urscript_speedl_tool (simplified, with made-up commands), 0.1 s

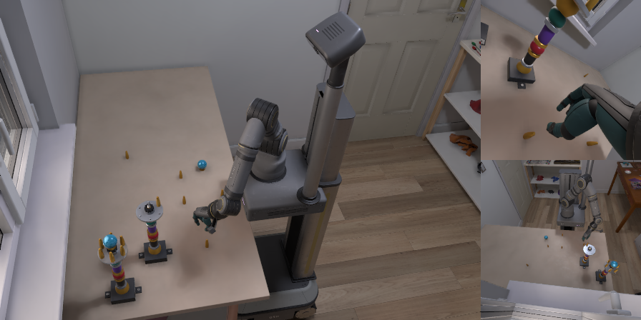R -71 1328 998, 0 100 0, -79 0 62, 16, tips 12 20 104, 13 59 105, 6 37 63. Base. Camera 1453, 3 70 71, 100 -5 0

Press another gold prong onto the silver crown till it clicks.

speedl(in_tool([-0.008, -0.027, 0.105, 0.01, -0.04, -0.04]), a=5)
rq_move(206)
set_thumb([0.000, 0.000, 0.000])
set_index([0.000, 0.000, 0.000])
set_middle([0.000, 0.000, 0.000])
set_base([0.000, 0.000, 0.00])
